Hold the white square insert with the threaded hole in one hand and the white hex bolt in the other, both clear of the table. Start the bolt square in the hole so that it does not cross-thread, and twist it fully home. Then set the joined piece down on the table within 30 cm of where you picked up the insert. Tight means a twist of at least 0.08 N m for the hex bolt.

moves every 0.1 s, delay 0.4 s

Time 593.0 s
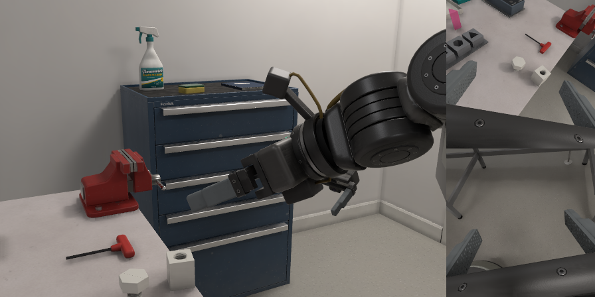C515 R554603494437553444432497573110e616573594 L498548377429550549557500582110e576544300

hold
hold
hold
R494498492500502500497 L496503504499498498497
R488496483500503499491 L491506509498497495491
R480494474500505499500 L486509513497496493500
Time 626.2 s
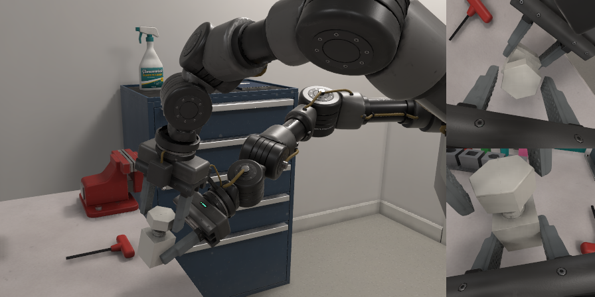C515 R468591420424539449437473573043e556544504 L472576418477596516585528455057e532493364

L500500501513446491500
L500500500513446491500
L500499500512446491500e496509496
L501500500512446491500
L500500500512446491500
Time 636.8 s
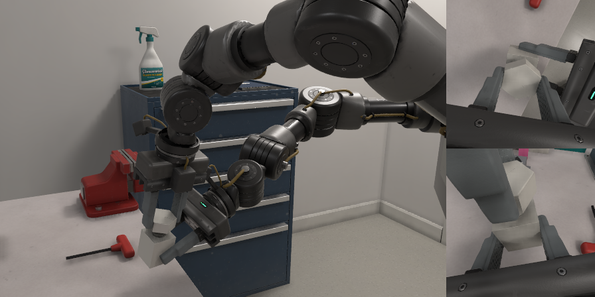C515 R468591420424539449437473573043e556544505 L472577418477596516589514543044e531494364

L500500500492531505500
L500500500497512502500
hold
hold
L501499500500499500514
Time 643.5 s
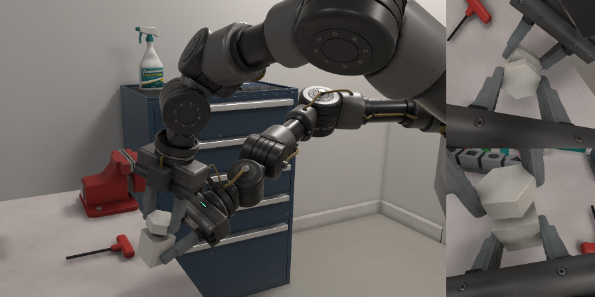C515 R468591420424540449437473573043e556544504 L472578418478596516585527456043e532493365

L501499500505478497500e497506496
L500499500510458493500
L500501500512448491500
L500501500512446491500
L500500500512446491500e495511495
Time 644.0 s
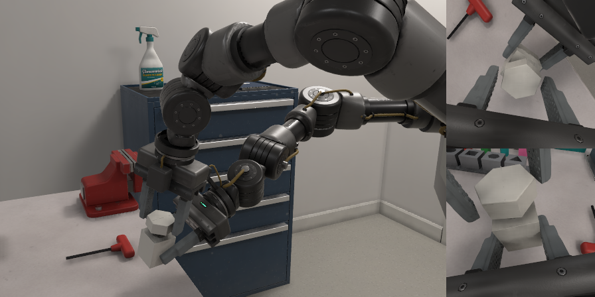C515 R468591420424539449437473573043e556544505 L472577418477596516591527468057e531494364

L501499500513446491500
L500500500513445491500
L500500501512446491500e496509497
L501500500512446491500
L500499500513446491500
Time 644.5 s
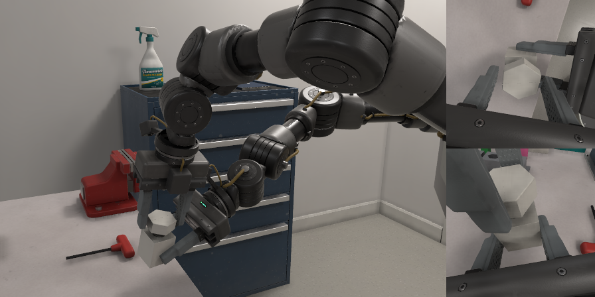C515 R468591420424539449437473573043e556544505 L472578418477596516577507564057e529500361

L500500500513446491500
L500500500512446491500
L501500500512446491500
L501500501512446491500e501498501
L500499500512446491500
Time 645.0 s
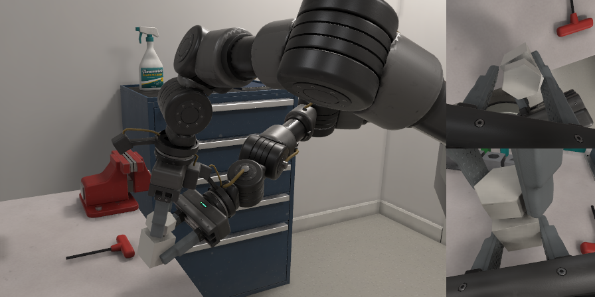C515 R468591420424539449437473573043e556544504 L472578418478596516486480597057e527504360

L500499501512446492500e501498501
L501500500513446491500
L500500500513446491500e500500499
L500500500513445491500e501497501
L500499501512449492500
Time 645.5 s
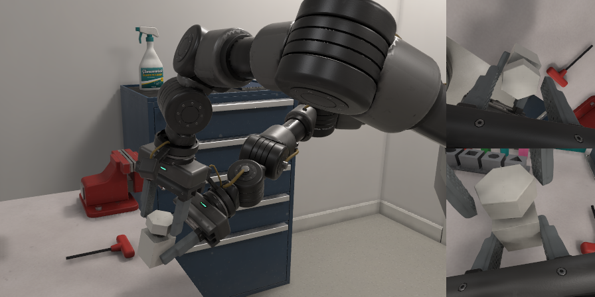C515 R468591420424539449437473573043e556544504 L472578418477596515409473533057e527504360

L501499500507468495500
L501500500503488498500
hold
L500500500500501500484
hold
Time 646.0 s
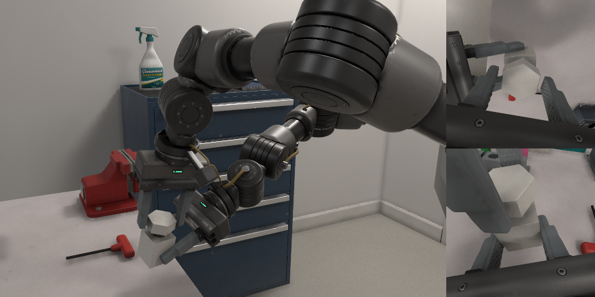C515 R468591420424539449437473573043e556544504 L472577418477596516416489447057e527504360

hold
hold
L500500500499503501496
L500500500495522504500
L500500500490542507500
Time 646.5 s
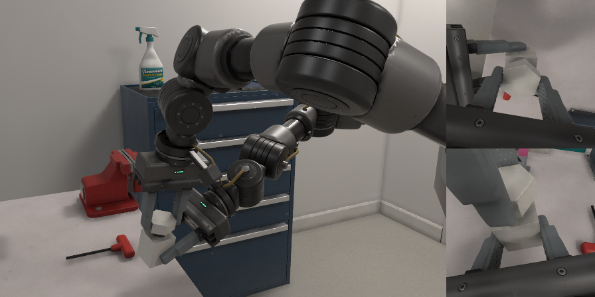C515 R468591420424539449437473573043e556544504 L472578418477596516416489446044e527504360

L500499500487552508500
L501499500487554509500e503492504
L501500501487554509500
L500500500487554509500
L500500500487555509500
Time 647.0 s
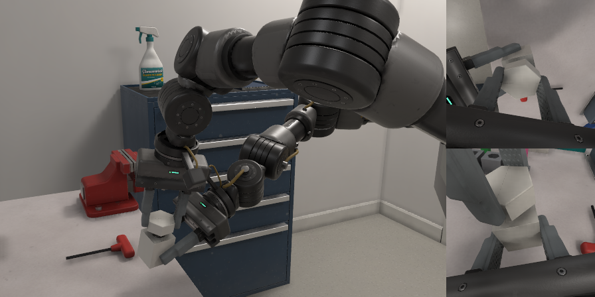C515 R468591420424539449437473573043e556544504 L472578418478596516403478496043e528501361

L500500500487554509500e503493503
L501500500487554509500
L500500500487554509500
L500500500487554509500e503495503
L500500500487553509500e501499501
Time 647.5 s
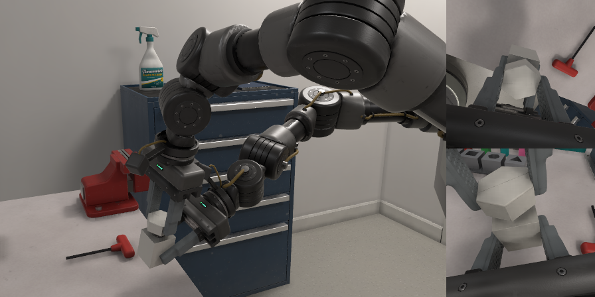C515 R468591420424539449437473573043e556544505 L472578418477596516452475584043e530497363

L500500500487554509500e500501499
L500500500487554509500e500500500
L500500500487554509500e500500500
L500500500487554509500e500499500
L500500500487554509500e500500500
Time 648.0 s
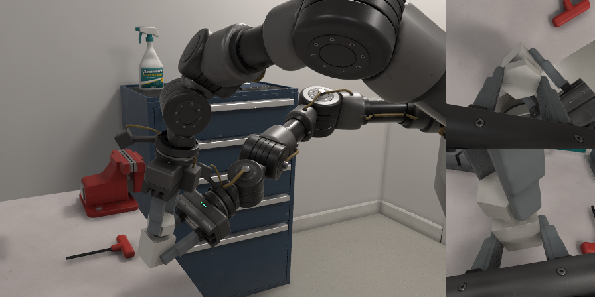C515 R468591420424539449437473573043e556544505 L472578418477596516549497587043e531495364

L500500500487554509500e500500500
L500500500487554509500e500501500
L500500500488550508500e500500500
L500500500493532505500
L500500500497511502500
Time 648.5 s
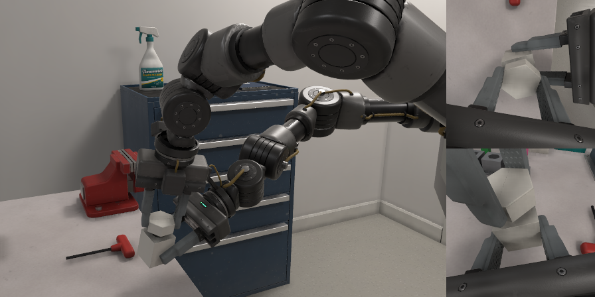C515 R468591420424539449437473573043e556544504 L472578418477596516597521514043e531495364

hold
hold
L500499500500500500514
hold
hold
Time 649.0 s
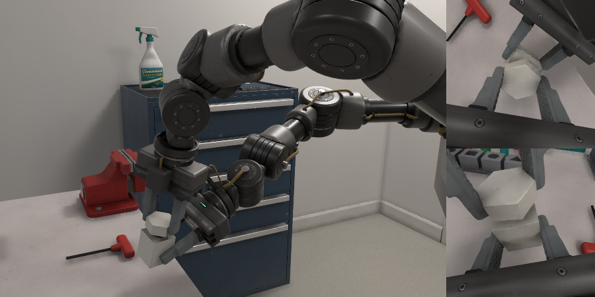C515 R468591420424539449437473573043e556544504 L472578418478596516585527456043e531494365

L501500500
L501500500
hold
L500500500503488498500
L500500500508467495500
L500500500511452492500e496509495
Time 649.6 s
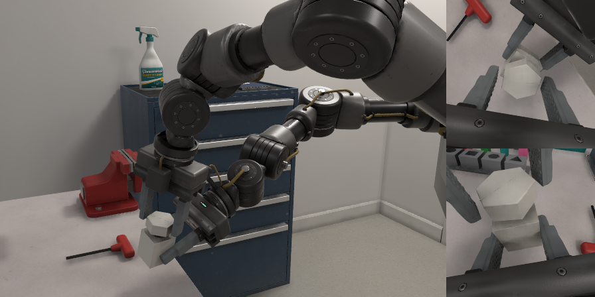C515 R468591420424539449437473573043e556544504 L472578418478596516585527456057e531494365

L500500500512446491500
L500500501513445491500e495511495
L501499501513445491500
L500499500512446491500
L500500500512446491500e495511497
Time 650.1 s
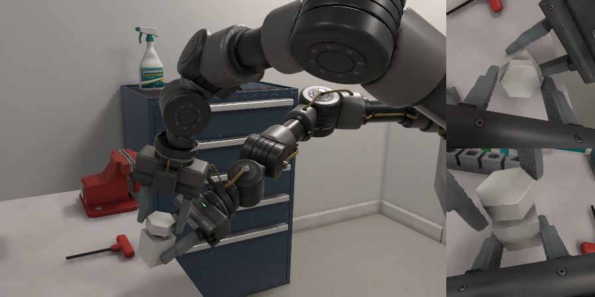C515 R468591420424539449437473573043e556544505 L472578418478596516597523497057e530496363

L500500500513445491500
L500500500513446492500
L501500500512447492500
L501500501512446491500
L500499501513445491500
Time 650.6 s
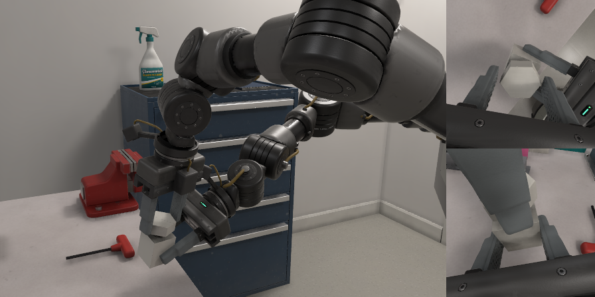C515 R468591420424539449437473573043e556544504 L472578418478596516545496589057e527503361

L500500500513446491500e501498501
L501500500513446491500
L501499500512446491500e500499501
L500500500513446491500e500498501
L500500500513446491500
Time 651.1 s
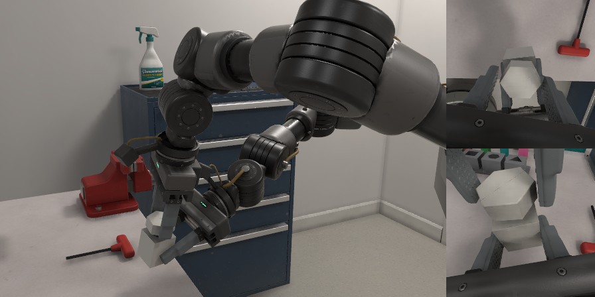C515 R468591420424539449437473573043e556544505 L471578418477596516448474581057e527505360

L501500500513446491500e500500500
L500499500513446491500
L500499500510458493500
L500500500505479496500
hold
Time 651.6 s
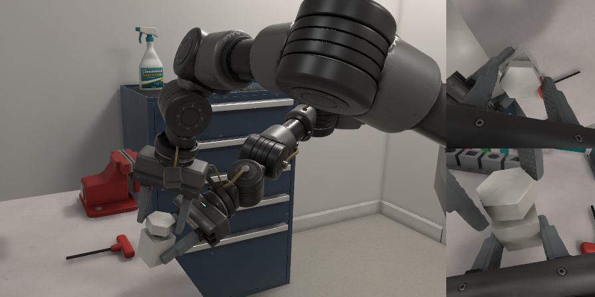C515 R468591420424539449437473573043e556544505 L472578418477596516403477503057e527504360

hold
L501499500499501500484
hold
L500500500500500500500
L500500500
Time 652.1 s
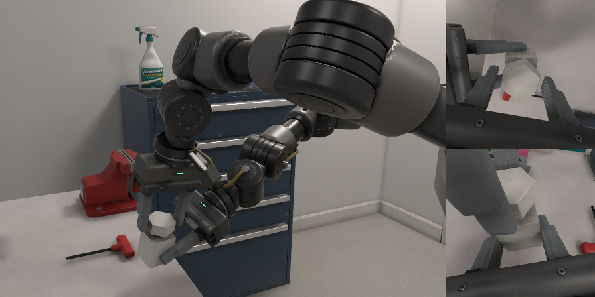C515 R468591420424539449437473573043e556544504 L471578418478596516417490446057e526505360

L500500500497512502496
L500500500492533506500
L500500501489548508500
L501500501488554509500
L501500500487554509500e503493502
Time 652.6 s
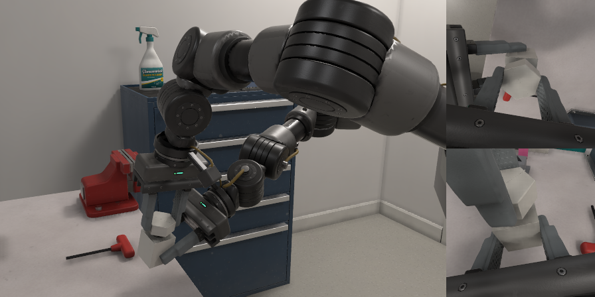C515 R468591420424540449437473573043e556544504 L472578418478596516416490446044e526505360

L500500500487554509500
L500500500488554509500
L500500500487555509500
L501500500487554509500
L501500501487554509500e503493504
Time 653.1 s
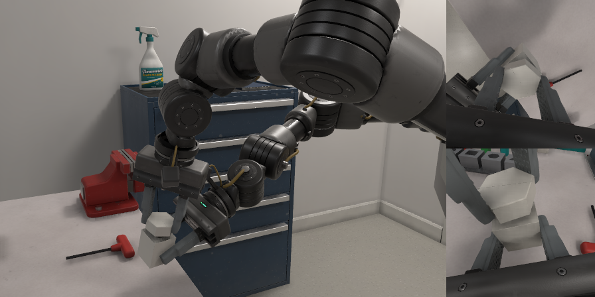C515 R468591420424539449437473573043e556544505 L472578418477596515407474527043e528501362

L500500500487554509500
L500501500487554508500e501497503
L500500500487554509500
L500500500487554509500e500501500
L501500500487554509500e499502500
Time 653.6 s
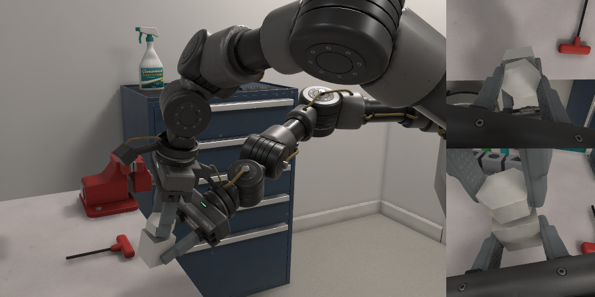C515 R468591420424539449437473573043e556544505 L472578418477596516490482598043e531495364

L500501500487554509500e499502499
L500501500487554509500e500499501
L500500500487554509500e499501500
L500500500487554509500e500500501
L500500500487554509500e499501500
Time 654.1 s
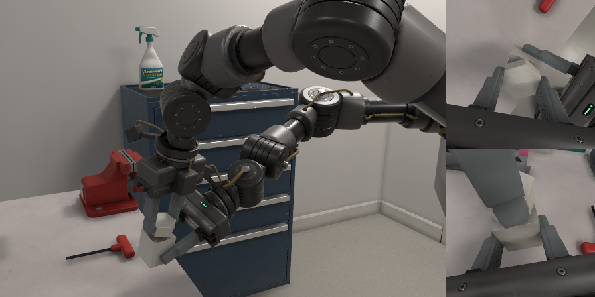C515 R468591420424539449437473573043e556544505 L472579418477596516579509561043e531495364

L500500500490542507500
L500500500495520504500
L500500500498505501500e499502500
hold
hold
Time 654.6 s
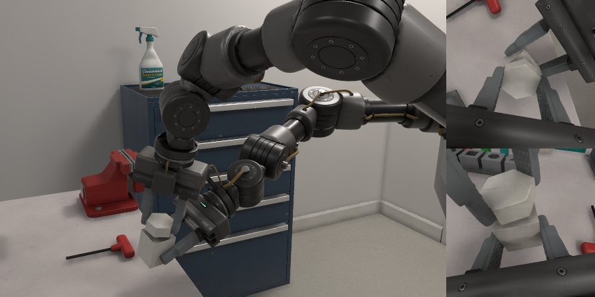C515 R468591420424539449437473573043e556544504 L471579418477596516593526473043e531495364

hold
L501500500500500500514
hold
hold
L500500500
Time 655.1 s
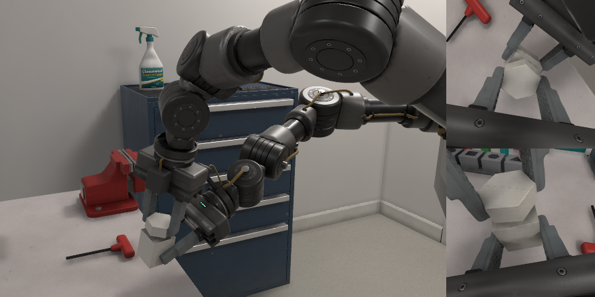C515 R468591420424539449437473573043e556544504 L471579418478596516585527456043e530495364

L500499500502488499500
L500499500507467495500
L500500500511452492500
L500500500513446491500e495511494
L500500500513445491500
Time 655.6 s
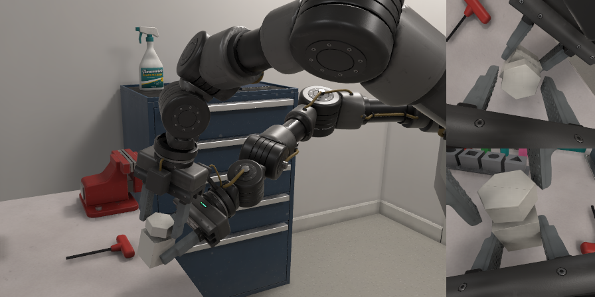C515 R468591420424539449437473573043e556544504 L471579418477596516588527462057e530496364

L500500500513446491500
L501500501513446491500e496510496
L501500501512446491500
L500499500512446491500
L500499500512446491500e496510497
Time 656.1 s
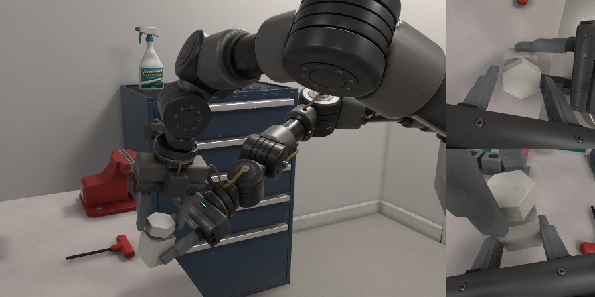C515 R468591420424539449437473573043e556544504 L471579418477596516583510555057e528500362

L500500500512446492500
L500501500513445491500e499503499
L501500500513446491500
L501499501512446491500e501498501
L500499500512446491500
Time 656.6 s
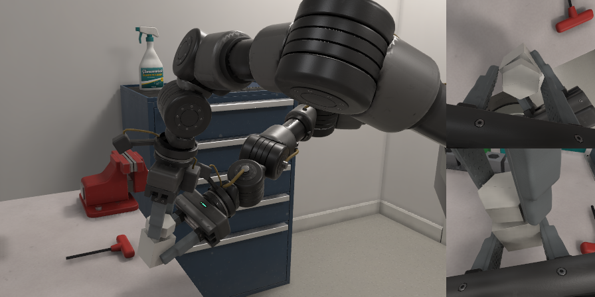C515 R468591420424539449437473573043e556544504 L471579418477596515496483599057e526505360

L500499500513446491500e501498500
L500500500513446491500
L501500500512446491500e500500500
L501500500512446491500e501498501
L500499501512446492500
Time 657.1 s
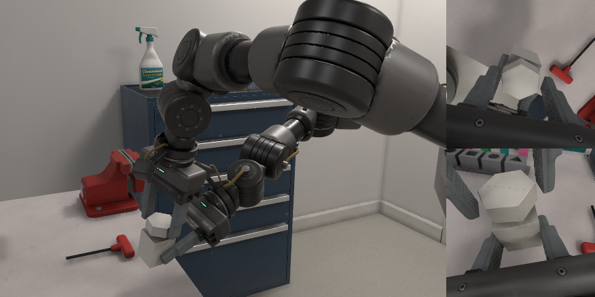C515 R468591420424539449437473573043e556544504 L471579418478596516419473552057e526505361

L500499500510458493500
L500500500505479496500
hold
hold
L501499500500501501484
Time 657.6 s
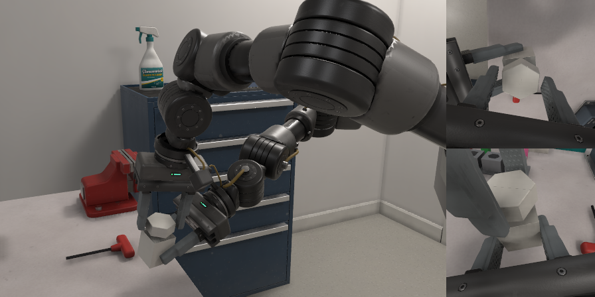C515 R468591420424539449437473573043e556544505 L471579418478596516414488450057e526505360

hold
L500500500
hold
L500500501497512502496
L500500500492533505500
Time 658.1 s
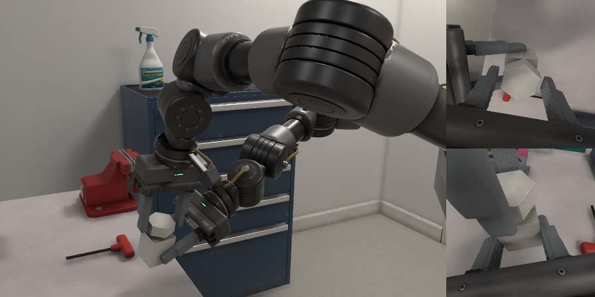C515 R468591420424539449437473573043e556544505 L472579418477596516417489446044e526505360

L500500500489548508500
L500500500487554509500
L501500500487555509500
L501500501487554509500
L500500501487553509500
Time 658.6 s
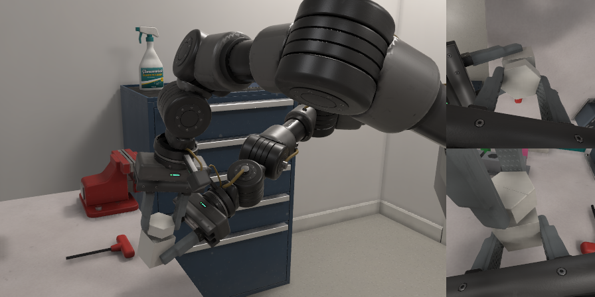C515 R468591420424540449437474573043e556544505 L471579418478596516405482476043e527504361

L500500500487555509500e503492505
L500500500487555509500
L501501500487554509500
L501500500487554509500e502494504
L501500501487553509500e500499501
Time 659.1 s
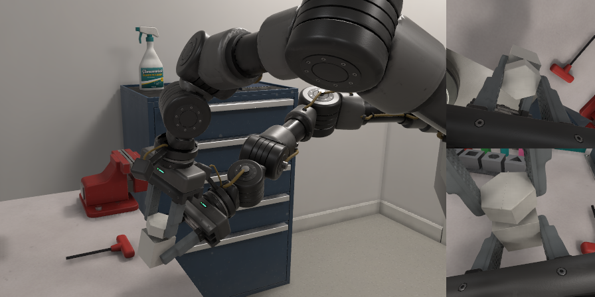C515 R468591420424539449437474573043e556544505 L471579418477596516435473571043e529498363

L500501500487554509500e499501500
L500501499487554509500e499501501
L500501500487554509500e500500501
L500500500487554509500e500500501
L500500500487554509500e500500501
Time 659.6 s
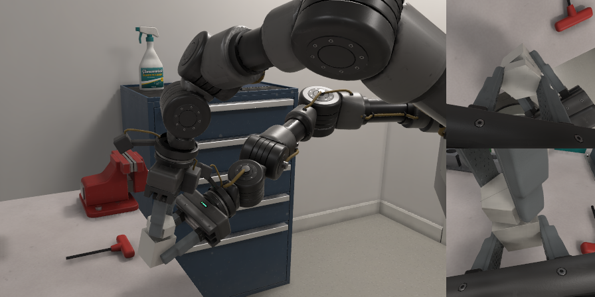C515 R468591420424539449437473573043e556544505 L471579418477596516539494592043e531495364

L500500500487554509500e499501500
L500501499487554509500
L500501500487554509500e502496503
L500500500490541507500
L500500500495521504500
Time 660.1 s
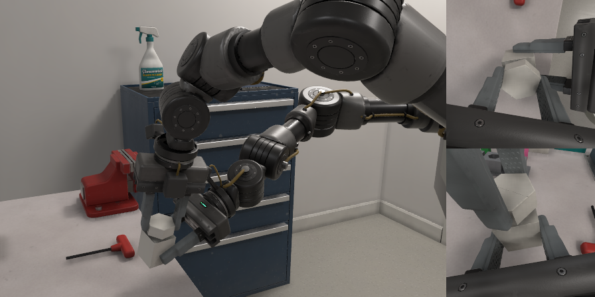C515 R468591420424539449437473573043e556544504 L471579418478596516597520514043e531495365

hold
hold
L500500500499500500514
hold
hold
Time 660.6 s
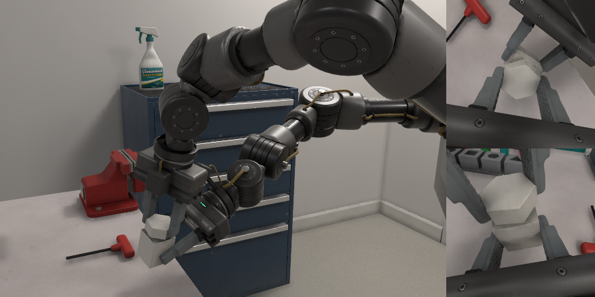C515 R468591420424540449437473573043e556544504 L471580418478596516585527455043e531494366

hold
L500499500501496500500e498504496
L500499500506477497500
L500500500510457493500
L501500500512448491500
